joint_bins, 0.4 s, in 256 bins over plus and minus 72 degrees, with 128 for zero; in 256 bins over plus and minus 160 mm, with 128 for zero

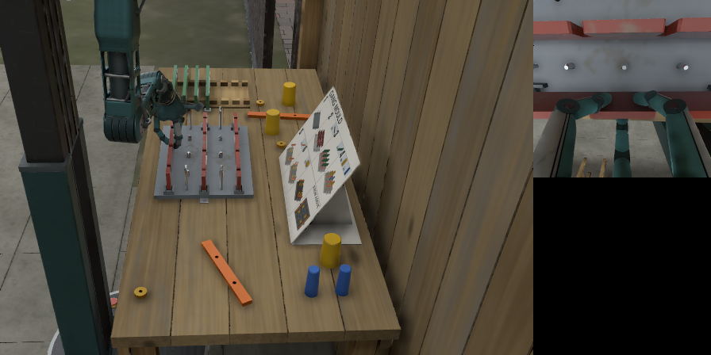R joints -80 -14 107 -16 -53 -153, 153 282 80, 0 5 -100, -51 -86 -4, 27, tips 0 -27 153, 24 14 153, -9 5 154. Torso joints 836. Base. Camera 280 -1291 1054, 9 81 -58, 100 -8 5

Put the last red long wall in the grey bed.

128 127 125 127 132 129 21 128 128 128 128 128 128 128 128 128 128 128 128 128
